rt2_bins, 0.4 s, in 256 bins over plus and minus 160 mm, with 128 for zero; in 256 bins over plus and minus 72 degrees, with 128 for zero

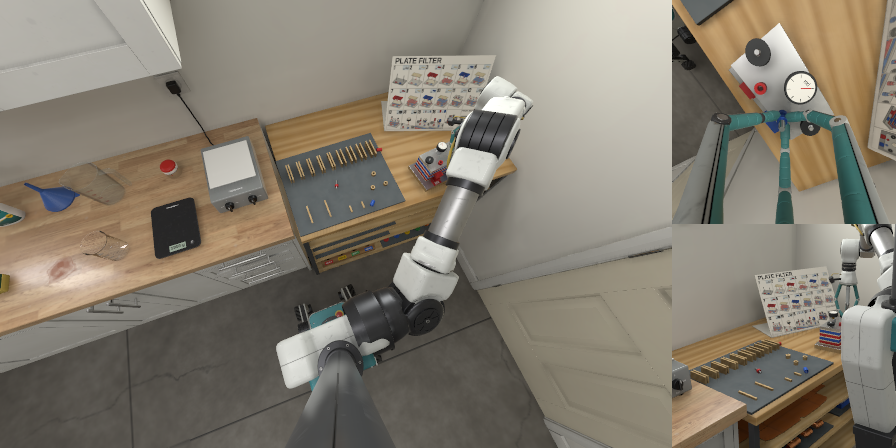R 484 -699 122, 0 0 -100, 51 -86 0, 8, tips 0 -13 197, 7 5 197, -8 7 197. Base. Camera 68 -29 979, 33 -13 -93, -36 -93 0

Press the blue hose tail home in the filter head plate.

0 128 129 121 128 128 128 220 128 128 128 128 128 128 128 128 128 128 128 128
